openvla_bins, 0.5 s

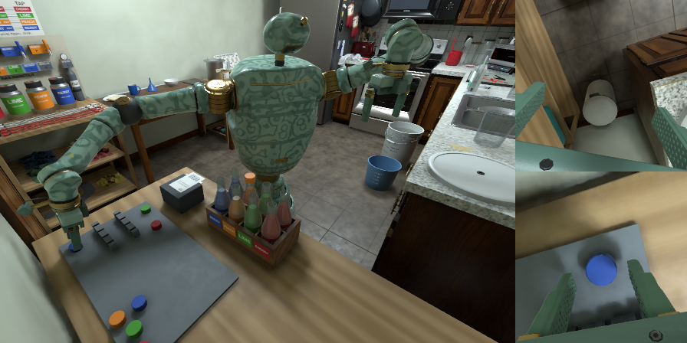R -555 207 725, -14 90 41, -72 -38 58, 54. L 386 -176 749, 0 84 55, 94 -18 28, 110. Base. Camera 615, 0 -83 -55

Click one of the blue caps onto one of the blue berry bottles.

126 140 133 128 128 128 125 128 128 128 128 128 128 255 128 128 128
